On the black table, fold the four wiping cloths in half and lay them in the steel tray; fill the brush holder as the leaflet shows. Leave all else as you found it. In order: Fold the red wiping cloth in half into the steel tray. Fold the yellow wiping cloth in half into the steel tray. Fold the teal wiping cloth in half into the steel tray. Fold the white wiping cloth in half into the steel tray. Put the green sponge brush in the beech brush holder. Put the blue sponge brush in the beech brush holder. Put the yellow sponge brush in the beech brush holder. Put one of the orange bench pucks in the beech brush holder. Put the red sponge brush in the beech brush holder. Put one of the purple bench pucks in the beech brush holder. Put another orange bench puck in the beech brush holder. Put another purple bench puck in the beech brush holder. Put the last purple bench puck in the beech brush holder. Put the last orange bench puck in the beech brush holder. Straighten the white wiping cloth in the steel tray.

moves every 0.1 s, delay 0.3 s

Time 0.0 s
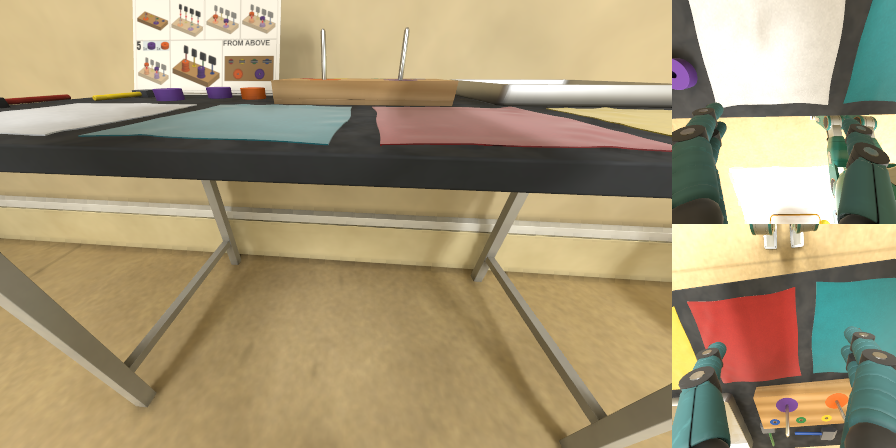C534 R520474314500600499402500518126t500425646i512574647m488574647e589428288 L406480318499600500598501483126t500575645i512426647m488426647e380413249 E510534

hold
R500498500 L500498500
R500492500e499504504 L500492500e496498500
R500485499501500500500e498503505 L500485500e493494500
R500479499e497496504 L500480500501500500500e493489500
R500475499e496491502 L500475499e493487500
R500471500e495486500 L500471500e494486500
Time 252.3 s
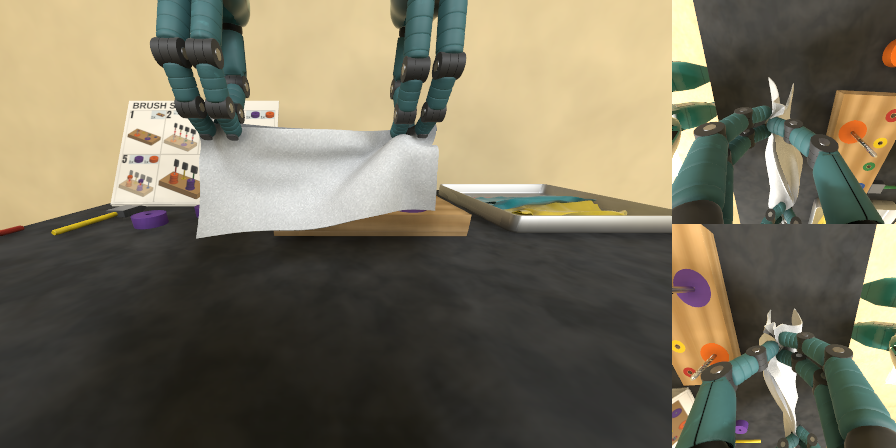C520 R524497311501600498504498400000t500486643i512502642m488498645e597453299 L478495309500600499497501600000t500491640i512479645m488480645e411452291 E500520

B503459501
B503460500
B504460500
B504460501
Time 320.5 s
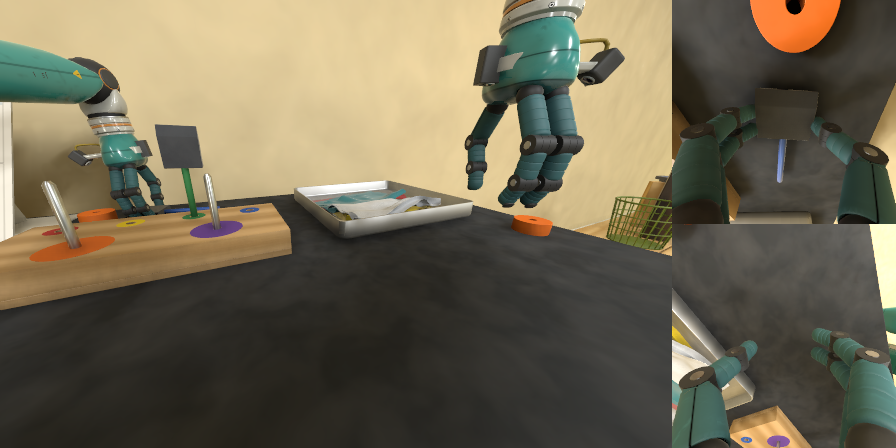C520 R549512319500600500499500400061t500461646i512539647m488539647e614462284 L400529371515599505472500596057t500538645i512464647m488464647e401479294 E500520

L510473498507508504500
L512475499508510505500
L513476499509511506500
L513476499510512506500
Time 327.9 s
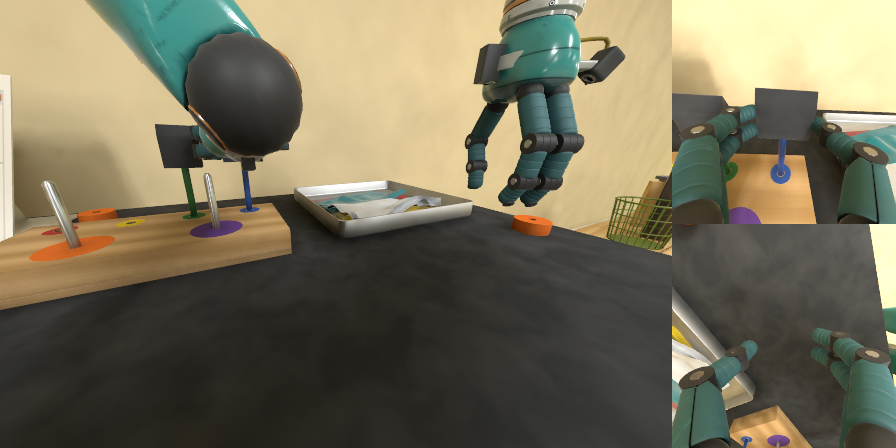C520 R549512319500600500499500400061t500461646i512539647m488539647e614462284 L462502350459516590591499541057t500538645i512464647m488464647e435439302 E500520

L500507500e508500501
L500500500e498501500
L499497501500500500500
hold
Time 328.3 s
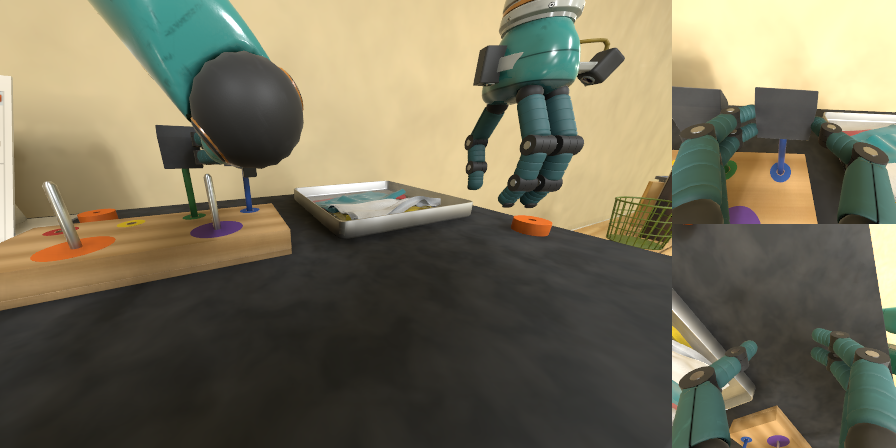C520 R549512319500600500499500400061t500461646i512539647m488539647e614462285 L462504350459515590591499541057t500538645i512464647m488464647e438438302 E500520

hold
hold
hold
Lt500489499i500509499m500509499
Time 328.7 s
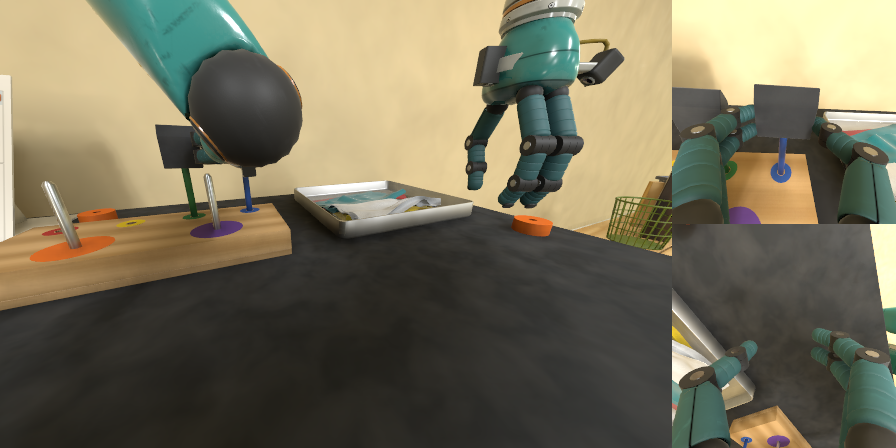C520 R549512319500600500499500400061t500461646i512539647m488539647e614462284 L462504350459515590591499541057t500538645i512464647m488464647e438438302 E500520

Lt500497500i500502500m500502500
Lt500501500i500499500m500499500
Lt500502500i500497500m500497500
Lt500503500i500496500m500496500
Lt500505500i500494500m500494500
Lt500505500i500494500m500494500
hold
Lm500498500
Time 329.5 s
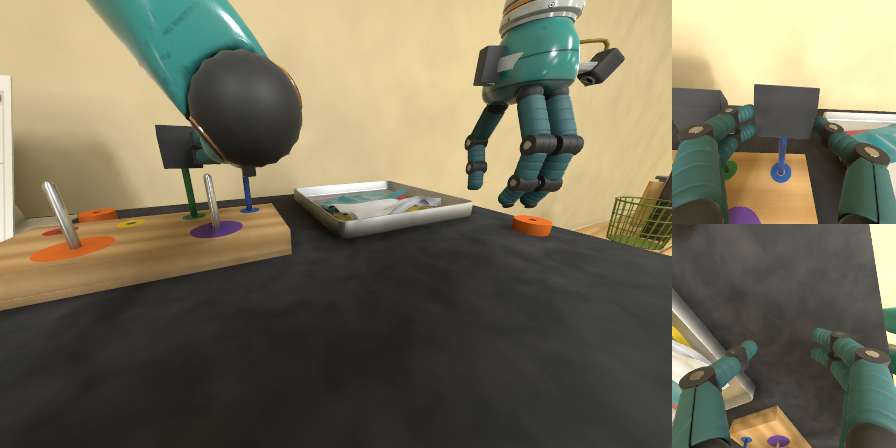C520 R549512319500600500499500400061t500461646i512539647m488539647e614462284 L462504350459515590591499541062t500541646i512461647m488461647e438438302 E500520

hold
hold
hold
hold
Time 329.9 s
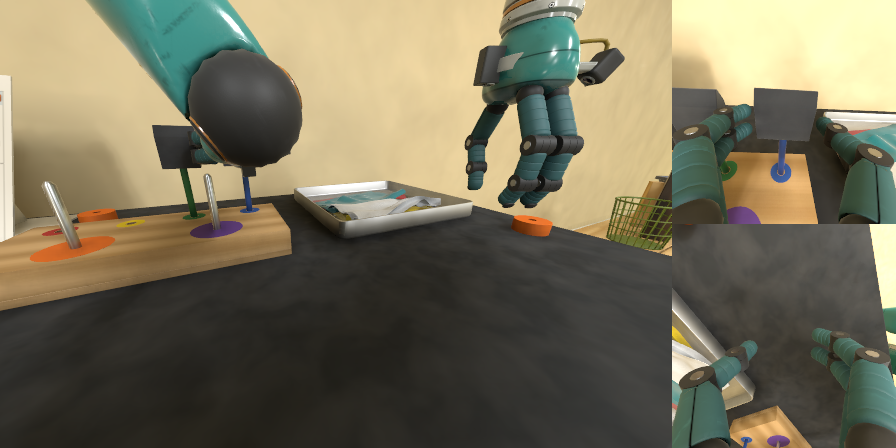C520 R549512319500600500499500400061t500461646i512539647m488539647e614462284 L462504350459515590591499541072t500545646i512456647m488456647e438438302 E500520

hold
hold
hold
R500498500500504500500t500494500i500505500m500505500 L501498497e504497500
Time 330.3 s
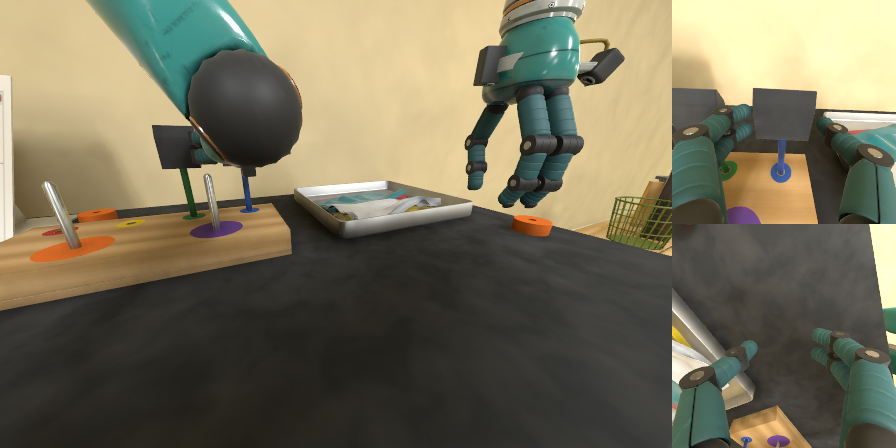C520 R549512319500600500499500400061t500461646i512539647m488539647e614462284 L462504350459515590591499541072t500545646i512456647m488456647e438438302 E500520

R500497500500509500500i500506500m500506500 L502497495e508493498
R500495500500513500500m500505500e500497500 L504495493e510490497
R500494500500516500500 L504494491e510490496
R500493500500518500500 L504492490e504492497
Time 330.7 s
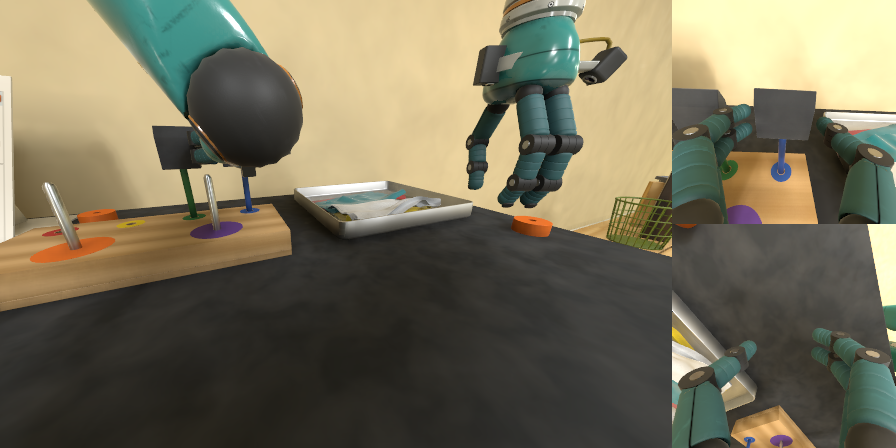C520 R549512319500600500494500400065t500459646i512540647m488540647e614462284 L462503349459515590591499541072t500545646i512456647m488456647e438438302 E500520

R499491500500519500500t500499500 L503490490499500500500e501490496
R498490501500519500500 L501491492497501499500e496489495
R497492500500518500500 L500493493495501499500
R497490501500518501500 L499490495495501499500
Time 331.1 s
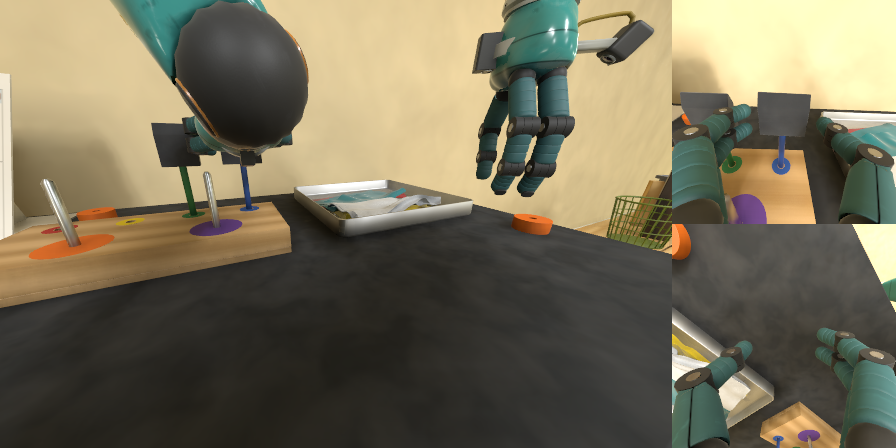C520 R550507314500600500470500405072t500455646i512544647m488544647e616458279 L466498340459516590591499541072t500545646i512456647m488456647e443432295 E500520

R497491501500519501500 L499491494494501499500
R496490501500519500500 L499491494494502499500
R496489501500518500500 L498491494495502499500
R496490501500518500500 L498491494495502498500
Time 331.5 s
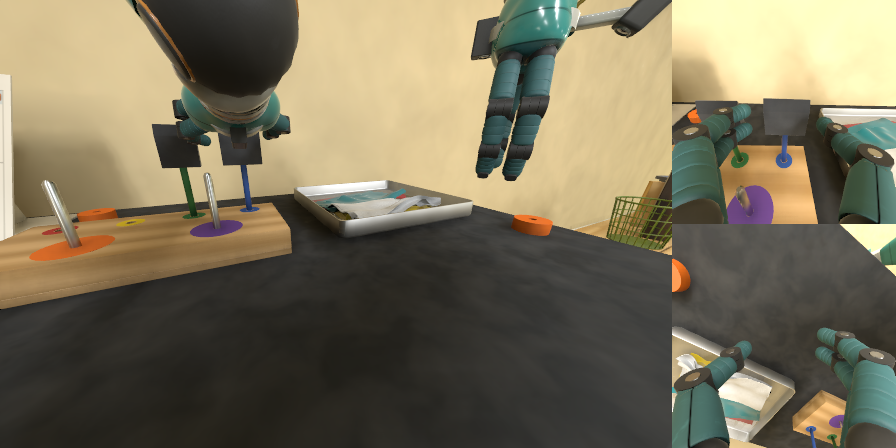C520 R548505320499600500444500417072t500455646i512544647m488544647e613458285 L464496342462523590592501539072t500545646i512456647m488456647e439428298 E500520

R497490502500518500500 L499491495494501498500
R497490501499518500500 L499491495494501499500
R496490501499518500500 L499491494494502499500t500496500i500504500m500504500
R495491501500519500500 L497492494493503498500t500495500i500505500m500505500
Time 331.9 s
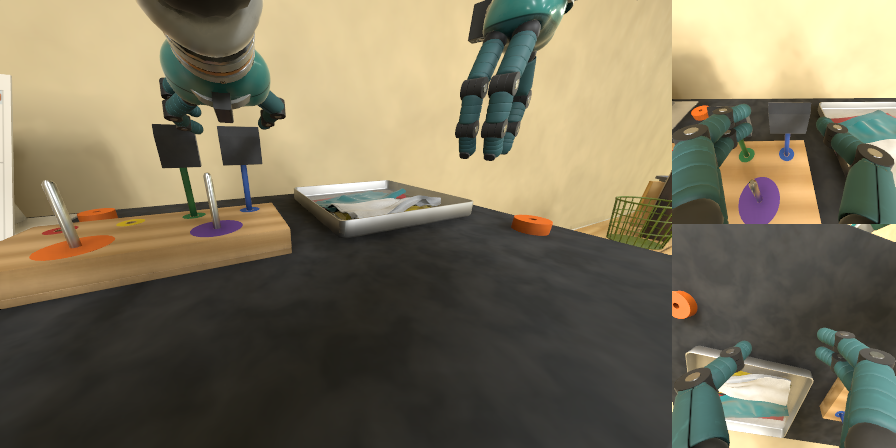C520 R546500320500600501423500436072t500455646i512544647m488544647e611456286 L463492340465531589593502536072t500545646i512456647m488456647e433423295 E500520

R495492501500519500500e497492501 L495494496492503498500t500495500
R495493501500518500500 L493495497490503498500t500499500i500501500m500501500
R495494502500518500500 L492495497489503498500t500495500i500504500m500504500
R495495502500518501500 L492496497488503497500t500498500i500502500m500502500e468499485
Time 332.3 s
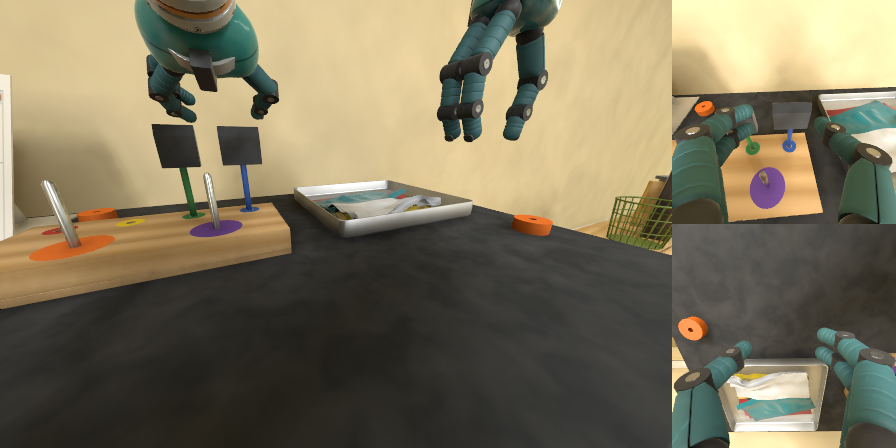C520 R544496321500600500408500460072t500455646i512544647m488544647e609454288 L463489337469540586595503533066t500542646i512459647m488459647e426418290 E500520

R494494501500518501500 L491497497488503497500t500494499i500505499m500505499e465506487
R494494501500519500500 L491497498488504497500t500501500i500501500m500501500
R494494502500519500500 L491496498488504497500t500501500
R495495501500518500500 L492496497488504497500m500499500
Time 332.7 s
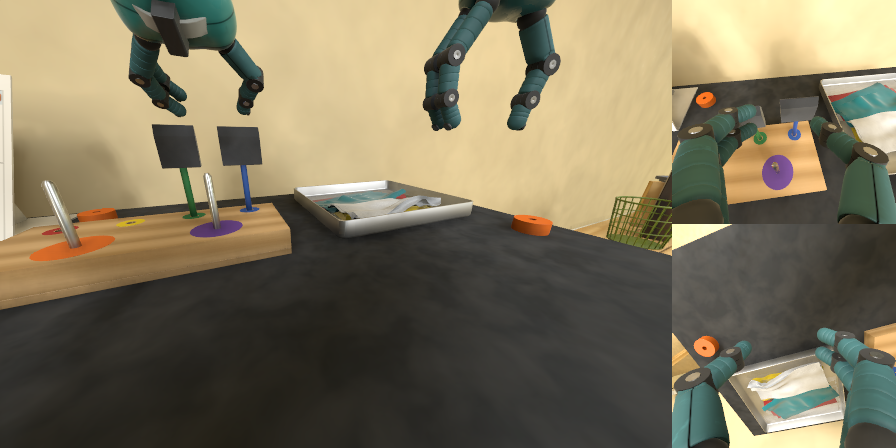C520 R542493322500600500401500487072t500455646i512544647m488544647e607451289 L460487335475556579596504527059t500538646i512462647m488462647e413415284 E500520

R495495501500518500500 L492496497488504497500
R494494501500518500500 L491496498488503497500
R494494501500518500500 L491497498488503497500
R494495502500518500500 L492497498489504497500
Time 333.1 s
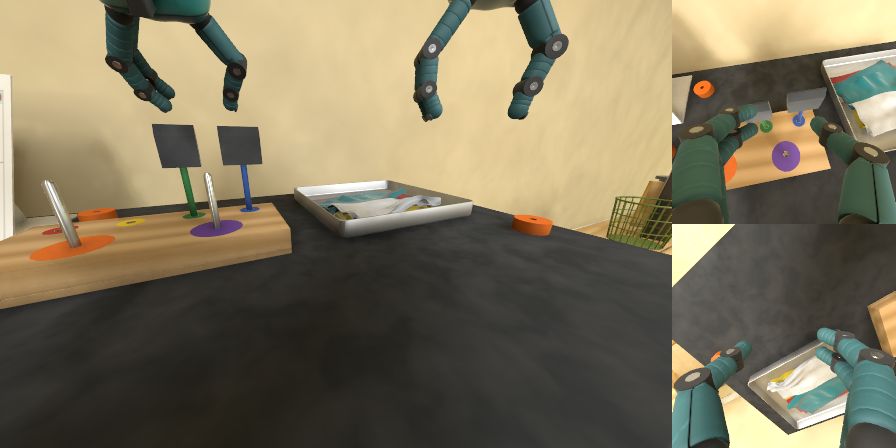C520 R539490322500600500402500519072t500455646i512544647m488544647e604449290 L456486334484572568598504519059t500539645i512463647m488463646e399417276 E500520

R494495502500519500500e495491501 L492496498489504497500
R494494501500519500500e495492501 L492496497488504497500e487510495
R495494501500518500500e495496502 L492497497488503497500
R496496501500514501500e497497501 L493499499491503498500
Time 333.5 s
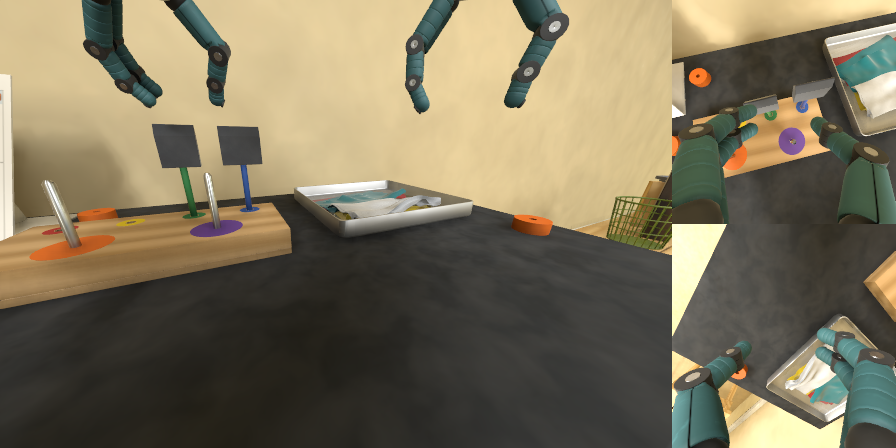C520 R537488323501600500409500542072t500455646i512544647m488544647e602448291 L453485333490582557599502513059t500539645i512463647m488463646e393419272 E500520

R497498501500510501500 L496499499494503499500
R499498501500505500500 L499498499497501499500
R500499500
R500500500500500500500
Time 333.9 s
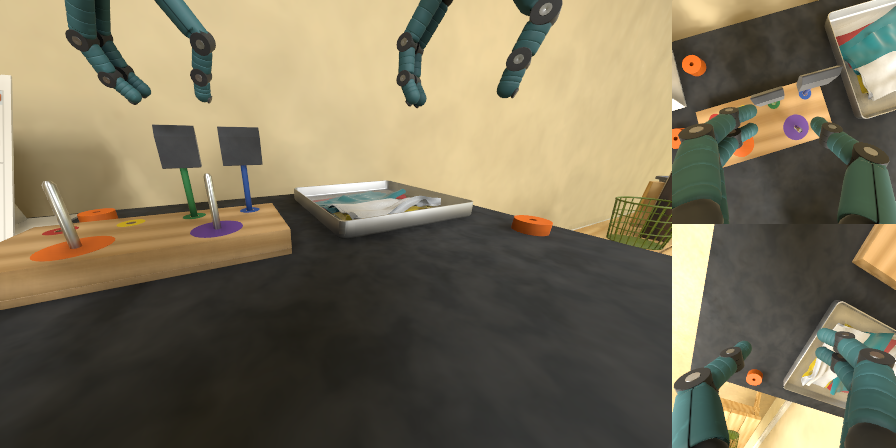C520 R535486323500600500422500563072t500455646i512544647m488544647e600445292 L450484331496590544600500508059t500539645i512463647m488463646e389422269 E500520

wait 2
B500503504
B499507511
B497512518
B496518525
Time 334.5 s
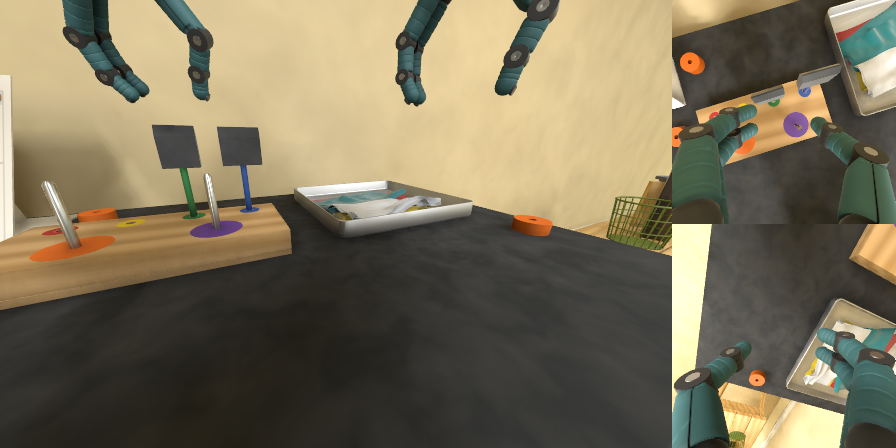C520 R534486323500600500424500565072t500455646i512544647m488544647e599445292 L450483331497590543600500508059t500539645i512463647m488463646e388422269 E500520

B496522532
B495526538
B494529543
B493532546
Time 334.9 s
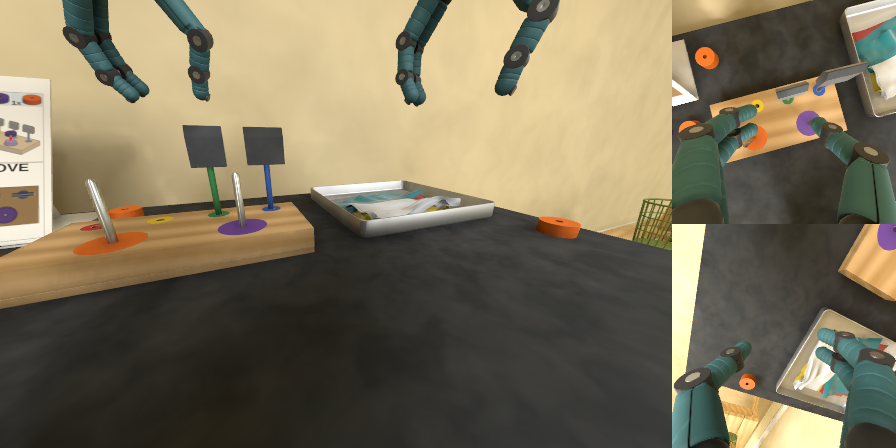C520 R531487321500600500423500564072t500455646i512544647m488544647e596446291 L446484327496590543600500510059t500539645i512463647m488463646e386423263 E500520

B492534549
B492535552
B492535553
B492535553
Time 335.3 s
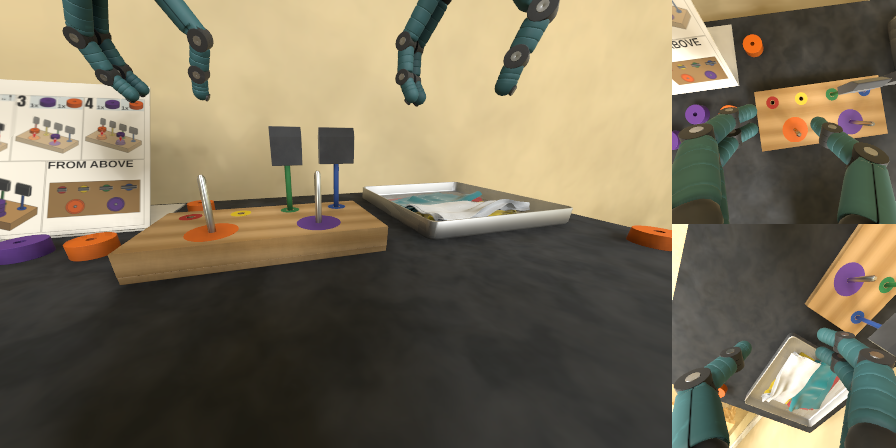C520 R530486321500600500422500563072t500455646i512544647m488544647e596444291 L445483326496590543599500511059t500539645i512463647m488463646e386422262 E500520

B492535551
B493533549
B493531545
B494528541
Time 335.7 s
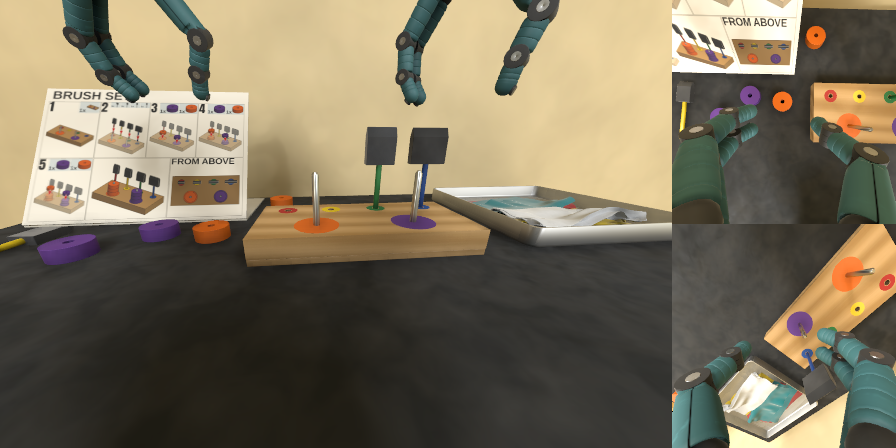C520 R531489317500600500422500563072t500455646i512544647m488544647e597448288 L446487323496590543599500510059t500539645i512463647m488463646e386426259 E500520

B495524536
B496520530
B497515523
B498510515
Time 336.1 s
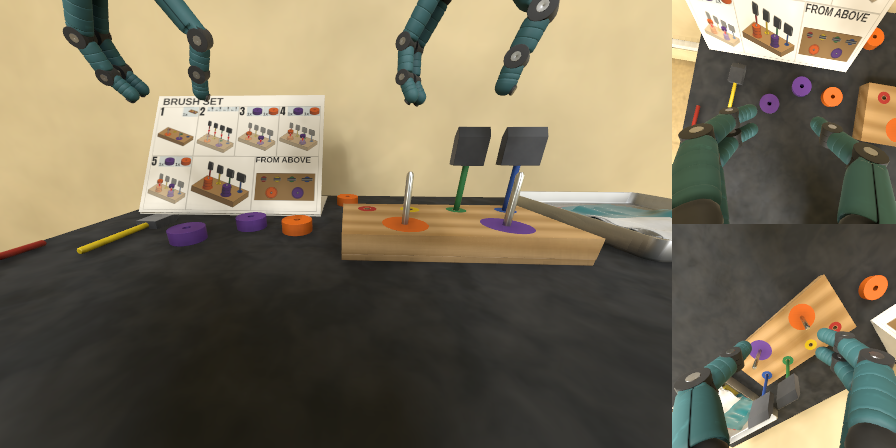C520 R528486321500600500423500564072t500455646i512544647m488544647e591444292 L443483327496590543600500509059t500539645i512463647m488463646e381422262 E500520

B499506508
hold
hold
hold
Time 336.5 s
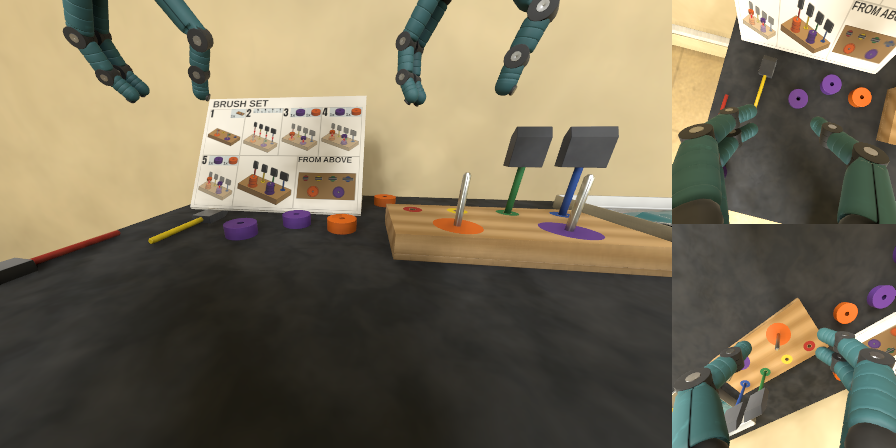C520 R535485320501600500423500564072t500455646i512544647m488544647e601444289 L450483327497590543600500509059t500539645i512463647m488463646e390421264 E500520

hold
L499500500
hold
hold
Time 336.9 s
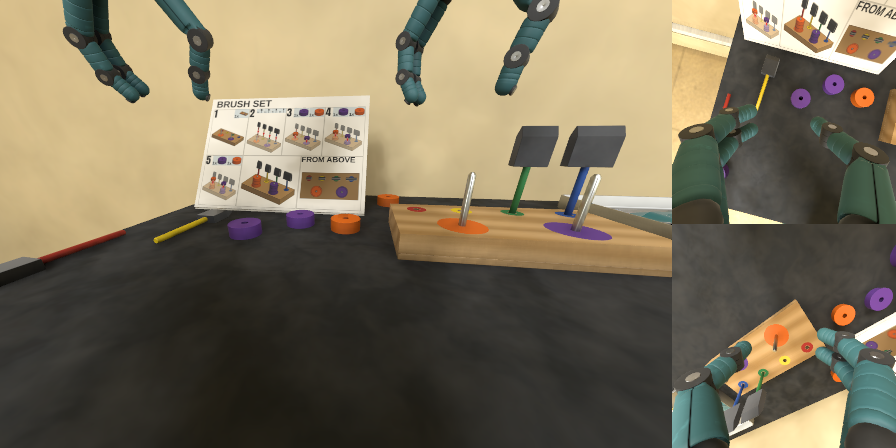C520 R530489324500600500424500565072t500455646i512544647m488544647e595447293 L445486331497590543600500508059t500539645i512463647m488463646e384425269 E500520

hold
R501501504500503501500 L499502502499500500500t500498500i500502500m500501500
R502502508501507502500 L498504505498501500500t500493499i500505499m500505499
R503503513501512503500 L497507508496502500500t500497500i500502500m500502500
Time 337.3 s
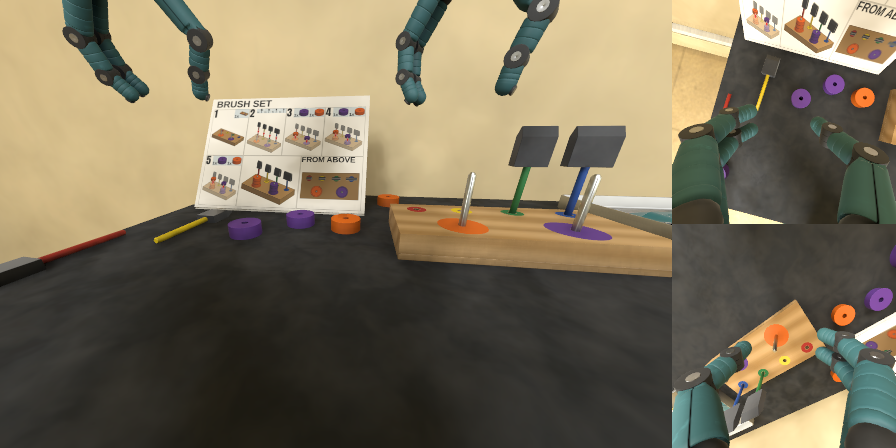C520 R530489324500600500424500565072t500455646i512544647m488544647e595447293 L445486331497590543600500508059t500539645i512463647m488463646e384425269 E500520

R504503517501515503500 L496508510495502500500t500500501
R504504519502516503500 L495509511495502501500t500502501
R504504518502516504500 L495509511495502501500i500499500
R504504517502516504500 L495509511495502500500
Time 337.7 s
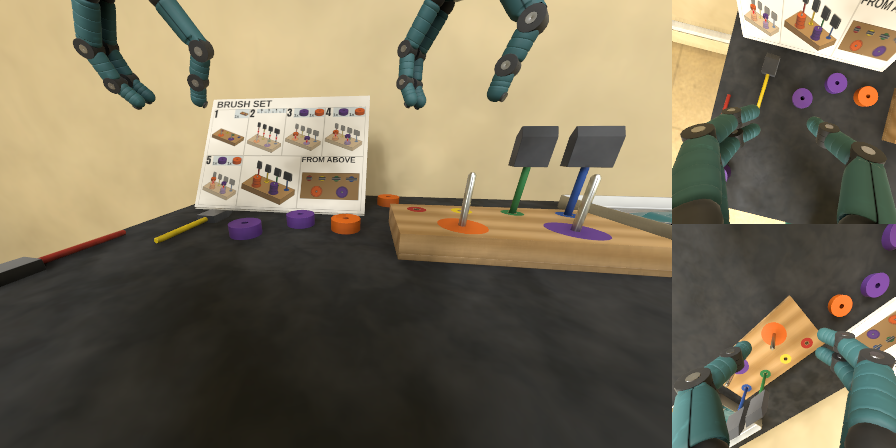C520 R531490328497600502433497574072t500455646i512544647m488544647e596448292 L444488333497592539600500506052t500535645i512465646m488465646e384426270 E500520

R504503518502516504500 L496508511495503500500
R504504518502516504500 L495509511495503501500
R504504518502517503500 L495509511494502501500
R504504518502517503500 L496509511494502500500
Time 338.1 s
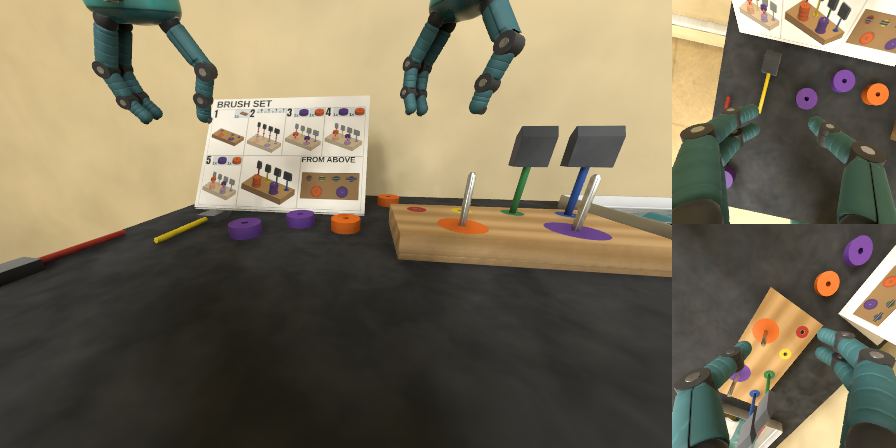C520 R532491337492599506456491590072t500455646i512544647m488544647e597450292 L442493339498595531600501502055t500536646i512464647m488465646e386428274 E500520

R503503518502516504500 L496508511495502500500
R504503518502516504500e500500500 L495509511495502500500
R504504517502516504500e500499500 L495509511495502501500
R504504518502516504500 L495509511495502501500
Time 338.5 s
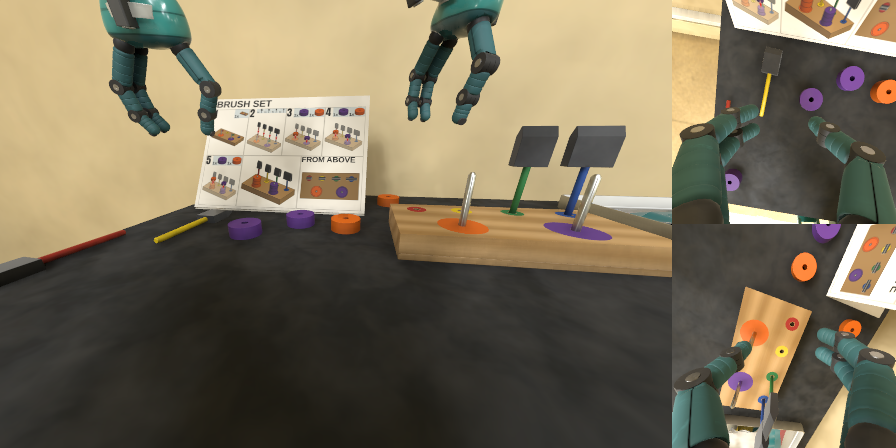C520 R534493344490599510478488597072t500455646i512544647m488544647e597451293 L440496343499597523600502499055t500536646i512464647m488465646e388430277 E500520

R504504518501516504500 L496509511495502500500
R503504518502516504500 L496508511495502500500e509503509
R502507519502515504500 L496510511495502501500
R502509520502515505500 L496511511495502501500
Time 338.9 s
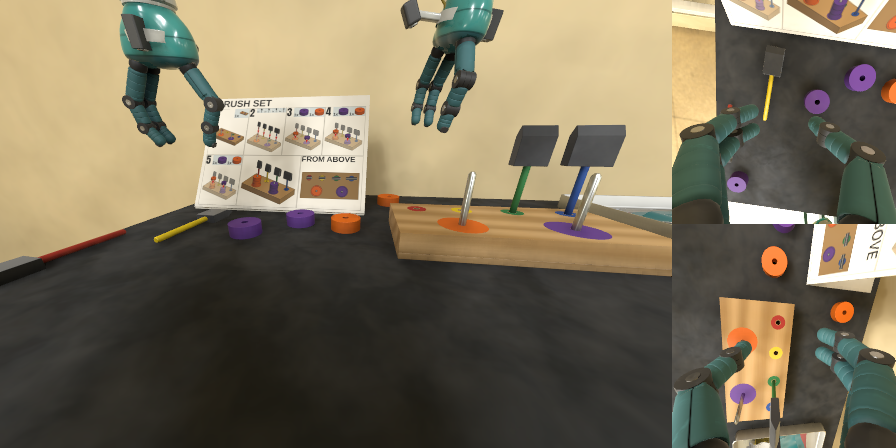C520 R536495352487598516503485599072t500455646i512544647m488544647e597452293 L438500348499599515600502496055t500536646i512464647m488465646e392432282 E500520

R501512521501515506500 L496512510495502500500
R500514522501515507500 L496511510495502500500
R500517523501515507500 L496511510495502500500
R500519524501515508500 L497513510495503501500
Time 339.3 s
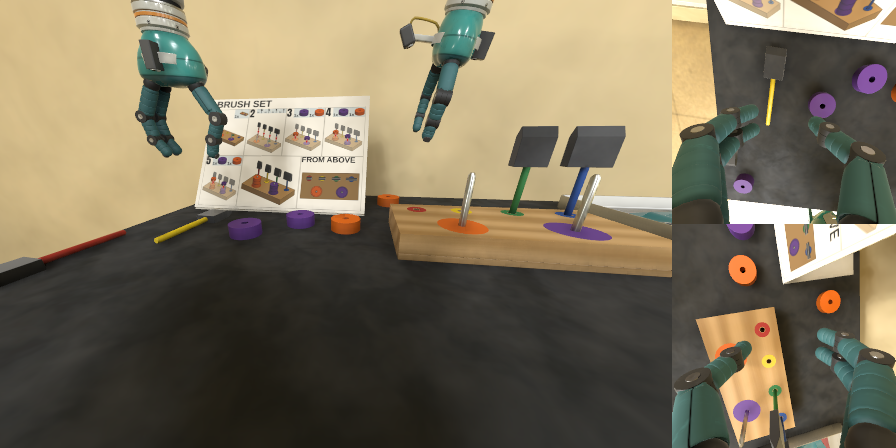C520 R537498361485597521528484595072t500455646i512544647m488544647e595454294 L436505352499600507600502492055t500536646i512464647m488465646e396435287 E500520

R499519525502515508500 L497513510495503501500
R499519525502515508500 L497513509495502500500
R499519524501514508500 L496513509496502500500
R499519524501514508500 L496513510495502501500
